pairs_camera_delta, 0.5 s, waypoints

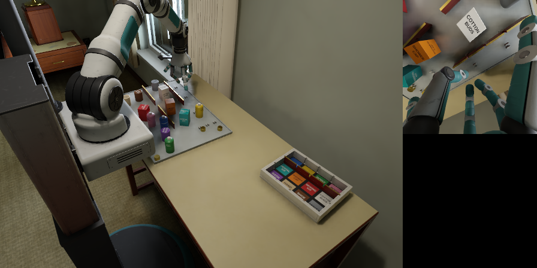R -100 -278 1379, 1 77 63, 85 -34 40, 20, tips 0 -18 147, 113 -36 129, 10 15 147, -11 14 147, -113 -36 129. Base. Camera 799, 0 -77 -64

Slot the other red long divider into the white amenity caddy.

position x=-72 y=-34 z=+76 rotation rx=+0.4 ry=+0.3 rz=+0.3 grip=-1 thumb thumb_x=+0 thumb_y=-1 thumb_z=+0 index index_x=+0 index_y=+0 index_z=+0 middle middle_x=+0 middle_y=+0 middle_z=-1 ring ring_x=+0 ring_y=+1 ring_z=-1 little little_x=+0 little_y=+0 little_z=+0 | base forward=+0 left=+0 turn_left=+0.0
